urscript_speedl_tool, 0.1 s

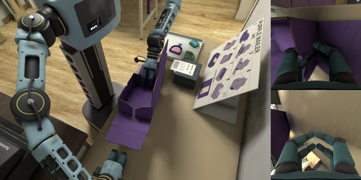R -88 687 153, 21 71 67, -21 70 -68, 2, tips 19 -11 128, 19 7 127, -19 8 127, -19 -8 127. L 28 717 523, -21 69 -69, 21 72 66, 0, tips 18 -1 128, 19 -14 130, -19 -8 128, -19 5 126. Base. Camera 1535, -4 83 56, 100 5 0

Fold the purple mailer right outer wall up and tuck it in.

speedl(in_tool([0.000, -0.093, 0.001, 0.05, 0.03, 0.03]), a=5) # right
rq_move(204) # right
set_thumb([0.000, 0.000, 0.000]) # right
set_index([0.000, 0.000, 0.000]) # right
set_middle([0.000, 0.000, 0.000]) # right
set_ring([0.000, 0.000, 0.000]) # right
speedl(in_tool([-0.002, -0.008, 0.003, -0.93, 0.01, 0.00]), a=5) # left
rq_move(254) # left
set_thumb([0.000, 0.000, 0.000]) # left
set_index([0.000, 0.000, 0.000]) # left
set_middle([0.000, 0.007, -0.017]) # left
set_ring([0.000, 0.000, 0.000]) # left
set_base([0.000, 0.000, 0.00])
